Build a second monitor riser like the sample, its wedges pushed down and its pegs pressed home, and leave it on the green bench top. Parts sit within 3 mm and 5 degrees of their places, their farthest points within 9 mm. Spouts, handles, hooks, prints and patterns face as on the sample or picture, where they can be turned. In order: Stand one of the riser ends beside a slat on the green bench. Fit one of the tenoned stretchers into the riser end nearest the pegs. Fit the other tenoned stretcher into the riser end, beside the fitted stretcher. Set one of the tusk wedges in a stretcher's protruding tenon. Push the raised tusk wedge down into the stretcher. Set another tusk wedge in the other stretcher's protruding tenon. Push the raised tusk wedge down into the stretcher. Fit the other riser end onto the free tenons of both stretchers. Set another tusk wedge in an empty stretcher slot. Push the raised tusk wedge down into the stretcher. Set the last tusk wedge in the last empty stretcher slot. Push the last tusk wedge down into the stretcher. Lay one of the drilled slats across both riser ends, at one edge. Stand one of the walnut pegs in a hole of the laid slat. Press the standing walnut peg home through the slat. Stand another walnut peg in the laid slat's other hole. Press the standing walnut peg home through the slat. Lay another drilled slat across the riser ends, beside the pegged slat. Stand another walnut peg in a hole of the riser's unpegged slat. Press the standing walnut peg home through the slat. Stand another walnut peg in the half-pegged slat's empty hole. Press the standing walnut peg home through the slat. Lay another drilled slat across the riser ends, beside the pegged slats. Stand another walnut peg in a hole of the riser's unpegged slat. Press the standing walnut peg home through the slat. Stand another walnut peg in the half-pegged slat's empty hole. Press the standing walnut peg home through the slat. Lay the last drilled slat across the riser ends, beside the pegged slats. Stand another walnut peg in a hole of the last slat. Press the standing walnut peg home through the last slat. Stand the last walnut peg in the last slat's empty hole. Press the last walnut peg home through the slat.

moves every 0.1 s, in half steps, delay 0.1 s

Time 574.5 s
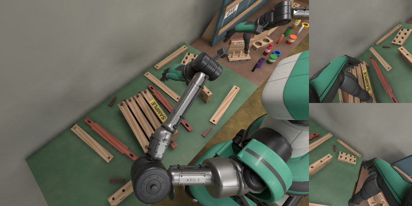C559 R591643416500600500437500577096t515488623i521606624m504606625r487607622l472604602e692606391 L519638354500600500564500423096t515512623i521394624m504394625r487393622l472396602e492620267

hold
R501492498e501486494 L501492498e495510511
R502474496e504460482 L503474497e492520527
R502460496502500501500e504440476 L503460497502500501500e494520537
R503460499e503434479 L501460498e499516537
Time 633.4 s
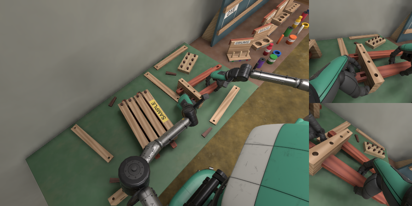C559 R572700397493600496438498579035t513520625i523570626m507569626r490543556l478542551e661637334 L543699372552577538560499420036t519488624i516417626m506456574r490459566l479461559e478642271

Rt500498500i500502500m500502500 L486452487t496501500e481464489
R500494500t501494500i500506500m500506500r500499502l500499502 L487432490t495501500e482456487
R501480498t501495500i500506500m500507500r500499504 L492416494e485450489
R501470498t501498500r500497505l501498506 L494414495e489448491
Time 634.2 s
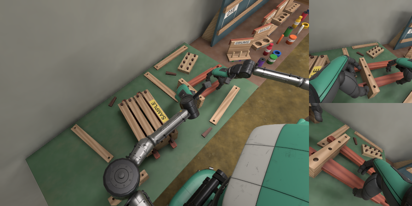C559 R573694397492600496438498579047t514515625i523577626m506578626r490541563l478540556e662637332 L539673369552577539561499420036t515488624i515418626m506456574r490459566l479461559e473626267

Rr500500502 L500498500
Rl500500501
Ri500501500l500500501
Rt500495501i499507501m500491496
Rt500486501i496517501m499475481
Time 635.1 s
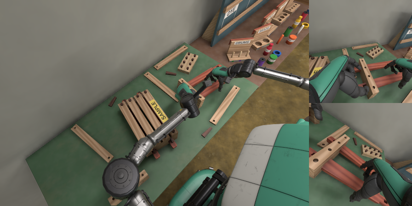C559 R573693397492600496438498579065t515495625i518601626m505547591r490540566l479539559e662637332 L539672369552577538560499420036t515488624i515418626m506456574r490459566l479461559e473625267

Rm501499494
Rm500500496
hold
hold
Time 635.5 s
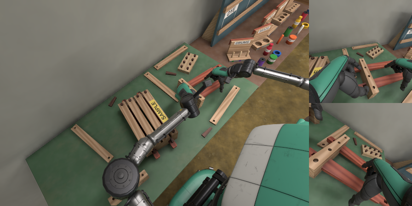C559 R573693397492600496438498579070t515488623i515604624m506543575r490540566l479539559e662637332 L539672369552577538560499420036t515488624i515418626m506456574r490459566l479461559e473625267

R481490509499508497500t500507501i500497501
R460480521499518497500t500513501i500491501
R440476532501526498500t500515501i500488501
R431476537501532498500t500512500i500490500
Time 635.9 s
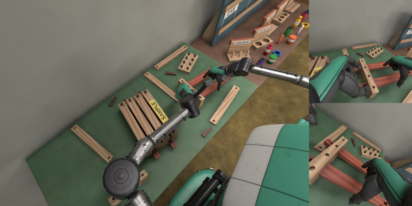C559 R569691399493600496443499582062t515495624i515600626m506543574r490540566l479539559e658635337 L539672369552577538560499420036t515488624i515418626m506456574r490459566l479461559e473625267

R426478539500534496500t500512500
R426482539500534496500t500514500i500494499e415460563
R427488540501534498500t500514500i500490500
R429492541501536498500t500511500i500489500
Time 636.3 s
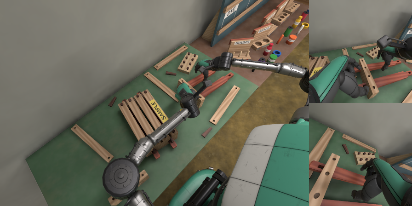C559 R553687408495600497465501594040t515511624i515589626m506543574r490540566l479539559e642628351 L539672369552577538560499420036t515488624i515418626m506456574r490459566l479461559e473625267

R427502540500536496500t500509500i500489500
R426508539500534496500t500501500i500488500
R426514539502534496500t500501500i500494500e385490523
R427518540502534496500t501502500i500494500e378496513
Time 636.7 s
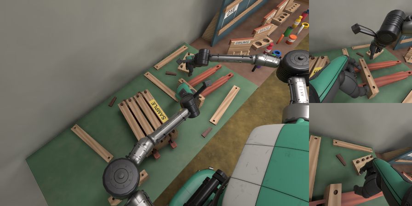C559 R537687417497600498491502600021t515523624i515575626m506543574r490540566l479539559e619623360 L539673369552577538560499420036t515488624i515418626m506456574r490459566l479461559e473625267

R427524540502534496500t501508498i501492498m500500499r500500499e374510503
R430530539502534496500t500501500i500497500m500501500e368522491
R441530533502528496500t500505499i500494499
R454524525501522498500t501512497i501487496m500500498r500500497l500501498
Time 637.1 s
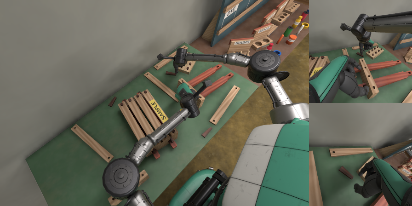C559 R522691426499600498517502598013t516527624i516567625m506543574r490540566l479539559e591625361 L539672369552577538560499420036t515488624i515418626m506456574r490459566l479461559e473625267

R476514514500512500500t500499500i500502500m500500501r500500501l500500501
R494504504i499506501m500500501r500500501l500500501
hold
hold
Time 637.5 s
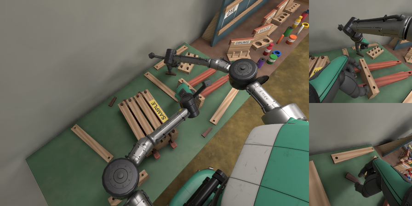C559 R515695429500600498527502596011t515528623i516565625m506544574r490540566l478539560e578629358 L539673369552577538560499420036t515488624i515418626m506456574r490459566l479461559e473625267

R504516506503500499500
R503534512503502499500
R504542511
R504538506t500502500i500499500
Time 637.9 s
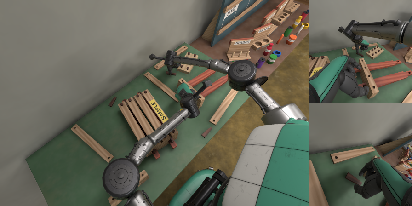C559 R516698431500600499528501596016t515525624i515568625m506544575r490540566l478539560e577632357 L539672369552577538560499420036t515488624i515418626m506456574r490459566l479461559e473625267

R502526501t500504500i500496500
R500512500
R500504500t500503500i500496500
Rt500503500i500496500
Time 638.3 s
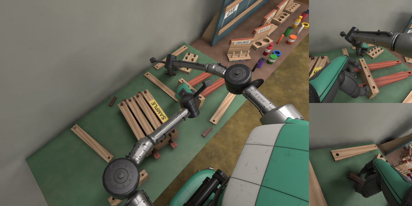C559 R516704432500600499528500596012t515528624i515565625m506544574r490540566l478539560e575635357 L539672369552577538560499420036t515488624i515418626m506456574r490459566l479461559e473625267

Ri500496500
Rt499503500i500496500
Rt500503500i501495500
Ri501495500
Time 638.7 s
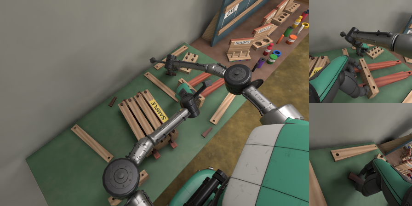C559 R516704432500600500528500596007t515531624i515562625m506544574r490540566l478539560e575635357 L539672369552577538560499420036t515488624i515418626m506456574r490459566l479461559e473625267

Ri500496499m500500499
Rt501506498i501493497m500500497r500500498l501500498
Rt501509497i501491496r500500497
Rm500500497l501501497
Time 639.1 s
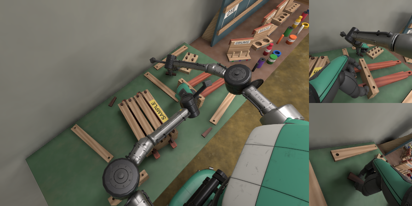C559 R516704432500600500528500596006t515531624i516560625m506544573r490540565l479539559e575635357 L539673369552577538560499420036t515488624i515418626m506456574r490459566l479461559e473625267

R500496500t501510498i502491498m500500497r500500497l501500497 L499498497500502500500t500497500i500502500
R501474498m500500497r500500497 L488488484504508502500t500492500i500508500
R499450493499496502500m500500497r500500497l500500498 L473478466506514501500t500488500i500512500
R498440475490490509500m500500497r500500497l500500498 L456466445508522501500t500489500i500512500e446480434
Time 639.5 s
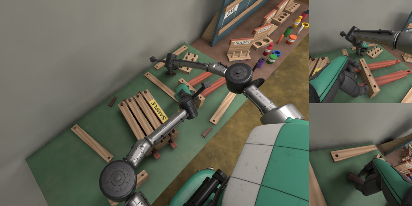C559 R516701431500600499528501596005t515532624i516560626m506544569r490540561l479539556e576634357 L537671367553576538557501418029t515483624i515422626m506456574r490459566l479461559e471625265

R498442460483482514500 L449460433511530500500t500490500i500506500e438476413
R498446451479478517500m500500497r500501497l500501498 L444456429511532500500t500498500i500506500e444472405
R497452448477476518500 L444458429510532502500t500497500e454468403
R497454448476476520500m500500497l500501498e558478508 L444458429510532502500t500498499i500506499e464460403
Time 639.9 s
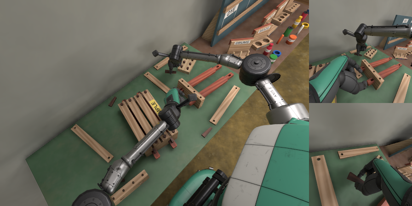C559 R515689422490599487513515598005t515532624i517560626m506544566r490540558l479540553e588627361 L526662353559574532539508408015t515474624i515432626m506456574r490459566l479461559e459620248

R497456448476476520500 L444458429510532502500t501487497i502514496m500500498r500500498l500499498
R497456448477476518500m500501498r500501499l500501499 L447454432513532501500t500499500i500502499m500501500r500500501l501500500e475508410
R499460449477476516500 L451458434513532501500t501494499i501506498m500500499r500500499l500500499e475554419
R500466447477478516500 L454468436511532500500t499505502i498493502m500500501r500500501l500500501
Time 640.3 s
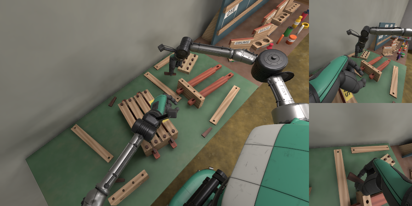C559 R514680410481593468493531595005t515532624i517560626m506545563r490541557l478541552e600624362 L514653338564573524517517403004t516468623i516441624m506457574r490459565l479461559e452616227

R499468443477478518500r499501499l500501499 L462474437511530500500i499494502l500500501
R502472437476476520500 L488498458506522501500
R503474435476476520500 L517522486502512501500t500502500
R505476434475476517500 L522524501500506500500
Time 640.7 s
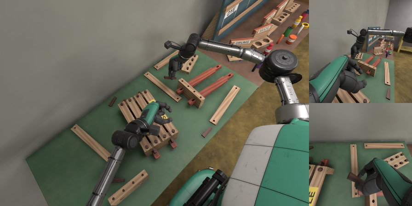C559 R513673396476583450472544585006t515532624i517560626m506545563r490542556l478542551e608624362 L509650327567572517500523403010t515471625i515435626m506456574r490459566l479461560e449628215

R506480433475476517500 L510512502
R503482429476476520500
R504484427476476520500
R507486424477476518500t502510497i500491497r500501500
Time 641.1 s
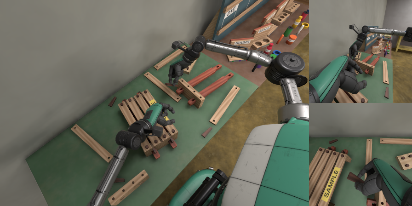C559 R514668381477569432451552570006t515532624i517560626m506545563r490542556l478542551e616627361 L511653327568572516498523403011t515472624i515435626m506456574r490459566l479461560e449630216

R507488424475476517500e524510495
R508490423475476517500e520510496
R506492422477476518500e520514496 L500498500
R507492420477476518500
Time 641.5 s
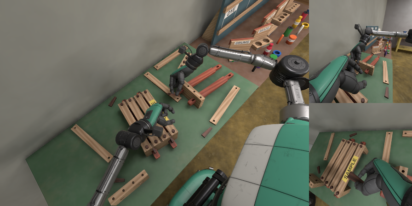C559 R516665363482553417433555550005t516532624i516560626m506545563r490543556l478542551e621630360 L511653327568572516498523403011t515472624i515435626m506456574r490459566l479461560e449630216

R509496416475476517500
R509494416474476519500
R509496416477476518500
R509498425479480517500
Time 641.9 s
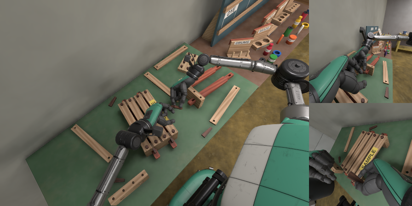C559 R518663345492536407418551527005t516532624i516560626m506545563r490543556l478542551e624634359 L511653327568572516498523403011t515472624i515435626m506456574r490459566l479461560e449630216

R507498435481482513500
R505498459488488508500
hold
R501500498499500502500
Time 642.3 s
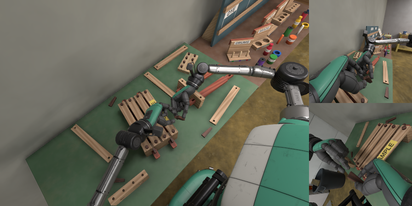C559 R520663333500525403412546512005t516532624i516560626m506545563r490543556l478542551e625637359 L511653327568572516498523403011t515472624i515435626m506456574r490459566l479461560e449630216

R500500500
hold
L506508501502500496500
L514520502501500492500
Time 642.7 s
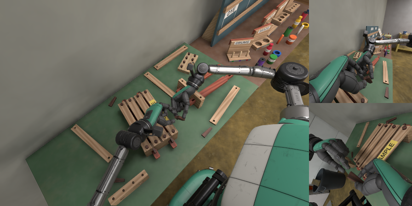C559 R520663333499525403412545512005t516532624i516560626m506545563r490543556l478542551e625638359 L511653327568572516499523403011t515472624i515435626m506456574r490459566l479461560e449630216

L522524505501500492500
L524522506t500498500i500503500
Rt500509497i502490497 L518516504t500495500i500506500
L511510500t500495500i500506500e502494505
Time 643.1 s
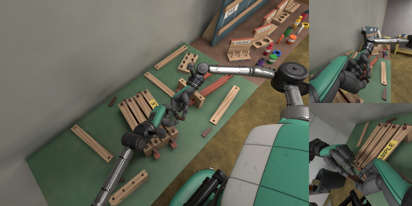C559 R520663333500525403412546512005t516532624i516560626m506545563r490543556l478542551e625638359 L516658328571569517499524403009t515471624i515436626m506456574r490459566l479461560e449633218

Lt500495500i501507500
Lt500496500i501507500
Lt500496500i501507500
Lt500498500i500502499
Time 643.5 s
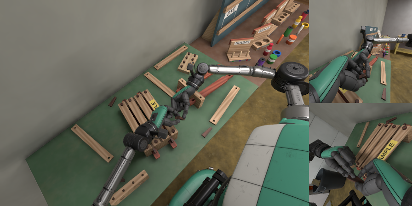C559 R520663333500525403412546512005t515532624i516560626m506545563r490543556l478542551e625637359 L517659328571569517499524403001t515466624i516443626m506456574r490459566l479461560e449632218

Lt500494498i501508497m500500499l500500499
R500498500i501492497 Lt501487495i502514494m500500497r500500497l500500497
Rt500501500i500498499 Lt502481493i504519492l501500497
Rt499493502i499506502m500499506r500498505l501498504 Lm500500497r500500497e501516503
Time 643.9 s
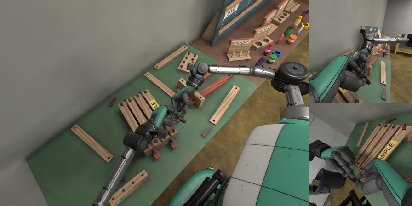C559 R520663333499525403412546512000t516539622i517552623m506545563r490543556l478542551e625637359 L517659328571569517499524403000t515465624i516445626m506456572r490459564l478461558e449632218

Rt499498502i499503502m500498511r500497510l501497509 Li501519492m500500497r500500497l501499497e502534501
Rt499495502 Lt506484494i495517492m500500497e504546502
Ri500498501 Lt506486495i493514493m500500497r500500497e505548502
Rt500501500i500501500 Lm500500497r500500497l500500498e507550503
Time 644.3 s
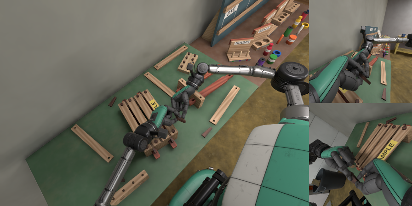C559 R520663333499525403412546512000t515535624i516555625m506543573r490540565l479539559e625637359 L517658328571569517499524403000t508459622i523449625m506456569r490459561l479460555e450638218

Rt501507498i501495498r500500499l500500499 L502500501e509550504
Rt501509498i501494498m500500497r500500497l500500497 Li494511495m500500497r500499497l500500498e508538506
Rt501508498i501494498l501500497 L500500500
Rt500506498i501495498m500500497r500500497
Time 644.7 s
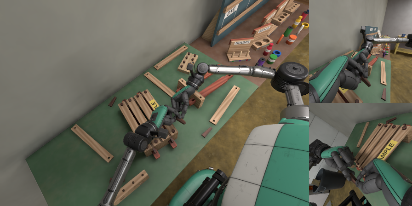C559 R520663333499525403412546512000t516539623i517552624m506543572r490540564l478539558e625637359 L517658328571569517500524403000t507452619i525454623m506456565r490459557l479460552e451648219

Rt500503499i500498499m500500497r500500497l501501498 Lm500499498r499499499l500499499
Rt499498501i499502501m500500503r500500503l500500503
Rt500498502i500501502m500500502r500500502l500500502
Rt500491501i499511501
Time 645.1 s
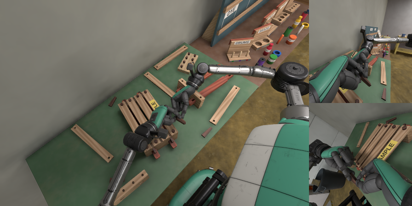C559 R520663333499525403412546512000t515539624i516553625m506543571r490540563l479539557e625637359 L517658328571569517500524403000t506452619i526454624m506455563r490458556l478459551e451648219

R500500500t500484501i499515500m500500502r500500502l500500501 L501500498
Rt500481499i498516499
Rt500490500i499510500
Rt500497500 L500500500
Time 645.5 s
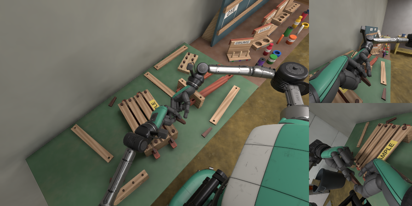C559 R520663333500525403412546512014t515525625i515566625m506543574r490540566l479539559e625637359 L517659328571569517500524403000t506452619i526454624m506455563r490458556l478459551e451648219

Rt500502500
R502496516 L500504489
R503490543t500501500 L502510470497500501500
R519484565508498497500 L513514486493492506500
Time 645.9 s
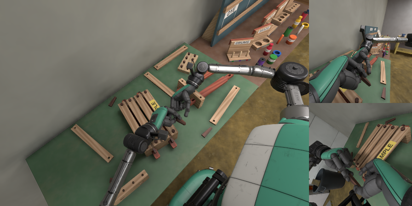C559 R520662336499525403412546512019t515523624i515570626m506543574r490540566l479539559e625637359 L517659326571569517500524403000t506452619i526454624m506455563r490458556l478459551e451648218

R544482579520494496500e510478498 L526514525488482512500
R564482581530492496500 L535514553486476518500
R575486577536492494500 L537514565485472519500
R579488573538490493500 L537514565483472519500
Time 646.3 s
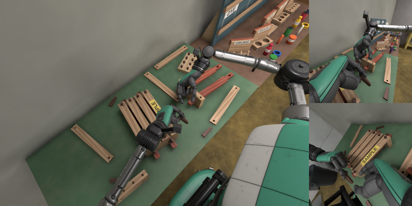C559 R528659350503537407412546516019t515523624i515570626m506543574r490540566l479539559e626634358 L521663331563575519509517402000t506452619i526454624m506455563r490458556l478459551e451644224

R577486572538490493500 L534512566485472519500
R577486572538490493500 L535512564485472519500
R578488570538488493500 L537512565485472519500
R578488570538488493500 L537514565485472519500
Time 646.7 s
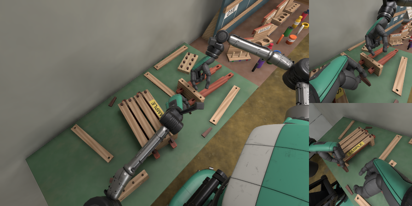C559 R548657369512564424414545524019t515523624i515570626m506543574r490540566l479539559e633630356 L529666346546586520529507405000t506452619i526454624m506455563r490458556l478459551e458640245

R578488570538490493500 L537516565485472519500
R573488563535490496500 L537516565483472519500e577468592
R560490551528492495500e520488489 L537514565483472519500e587460585
R538494532520494496500 L535518564486474518500e594462575
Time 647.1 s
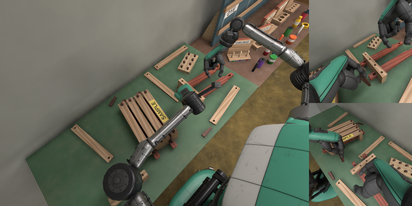C559 R564656384519580444413541529019t515523624i515570626m506543574r490540566l479539559e638629353 L536670361530594517548500412000t506452619i526454624m506455563r490458556l478459551e472635266

R514496513 L535524559486476516500e600476565
L528534545490482513500
L519542526
R498500499 L510534511499496502500
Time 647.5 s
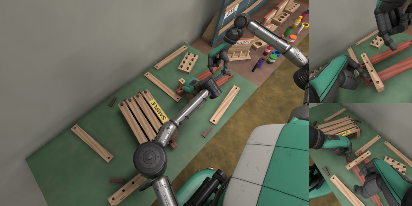C559 R568655387522583449414541530019t515523624i515570626m506543574r490540566l479539559e640627352 L543677372517598512560499420000t506452619i526454624m506455563r490458556l478459551e492630280

L504514502
hold
hold
L497500497
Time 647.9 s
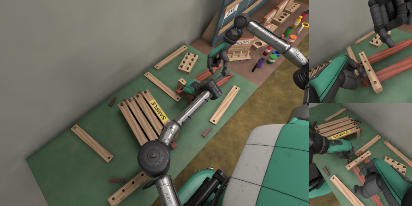C559 R567655387522583449414541530019t515523624i515570626m506543574r490540566l479539559e639627352 L543680372517598512561499421000t506452619i526454624m506455563r490458556l478459551e495632281

L485500480
L471498461
L460498447e440494469
L457500444
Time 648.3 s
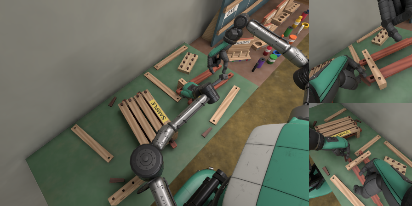C559 R568655387522583449414541530019t515523624i515570626m506543574r490540566l479539559e639627352 L540680368517598512561499421000t506452619i526454624m506455563r490458556l478459551e489632278

L460516447
L469534457
L480550476
L493558490
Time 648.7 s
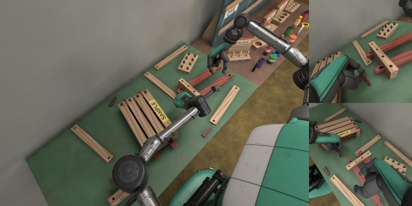C559 R567655387522583449414541530019t515523624i515570626m506543574r490540566l479539559e639627352 L531685357517598513561499421000t506452619i526454624m506455563r490458556l478459551e477633271

L499552497e502518501
L500538500499500502500i494510495r500499499l500499500
L500518500t509498500i493506497m500500502r500500501l500500501
L500506500t508505503i492497500m500501507r500501504l500501503
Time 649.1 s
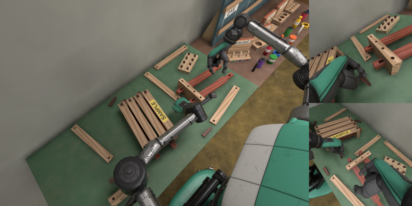C559 R567655387522583449414541530019t515523624i515570626m506543574r490540566l479539559e639627353 L531695356517598512561499421000t506452619i525454624m506455563r490458556l478459551e477638270

Lt508510505i493491502m500501507r500501506l500501505
Lt512508504i497491501m500500506r500501505l501501504
Lt513504502i498495500m500500506
Lt509501501r500500502l500500502
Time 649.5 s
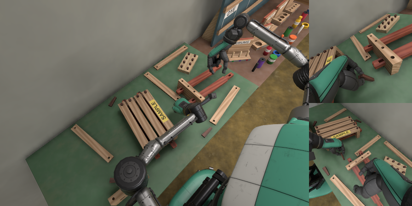C559 R567655387522583449414541530019t515523624i515570626m506543574r490540566l479539559e639627353 L531695356517598512561499421000t512464624i517442626m506456571r490459562l478460556e477638270

Li498499500m500500502r500500502l500500502
Lt500499500i499501500m500500501r500500502
Lt497498499i500502500r500500502
Ll501500501
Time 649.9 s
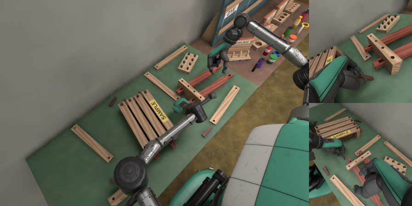C559 R568655387522583449414541530019t515523624i515570626m506543574r490540566l479539559e639627353 L531695356517598512561499421001t518465625i516441626m506456574r490459564l478460558e477638270

Lt497499500
Lt498499500r500501501
Ll500501501
Lt499498499i500502499
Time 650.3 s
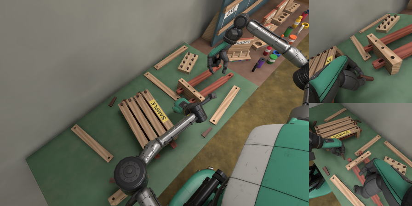C559 R567655387522583449414541530019t515523624i515570626m506543574r490540566l479539559e639627353 L531695356517598512561499421000t515465625i516442626m506456575r490460566l479460559e477638270

hold
hold
Li500502499
Lt501497499i501503499m500500499
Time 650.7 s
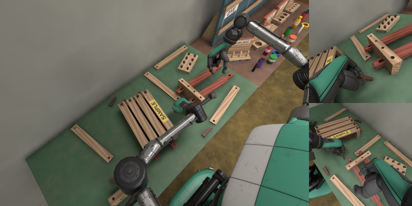C559 R567655387522583449414541530019t515523624i515570626m506543574r490540566l479539559e639627353 L531695356517598512561499421000t514464624i516442625m506456575r490460566l478461560e477638270

Lm500500498r500500498l501500498
Lm500500497
Lm500500497r500500498l501499498
L503498499r500499498
L507498503
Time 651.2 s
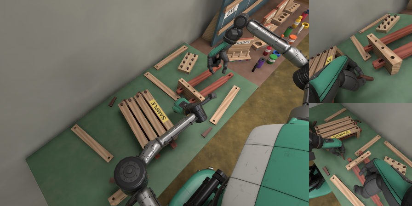C559 R567655387522583449414541530019t515523624i515570626m506543574r490540566l479539559e639627353 L531695356517598512561499421000t515464624i516443625m506456572r490460564l479461558e477638270

L513498506
L515498507
L514498508
L514500508
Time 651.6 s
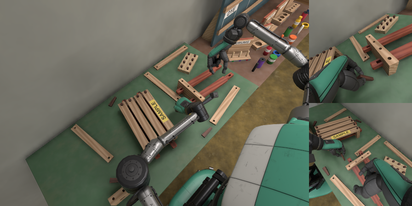C559 R567655387522583449414541530019t515523624i515570626m506543574r490540566l479539559e639627353 L533695357517598512561499421000t515464624i516443625m506456571r490459563l479460557e479638272

L516500507e515514507
L516500507e513522506
L512502508e511518505
Le505510502
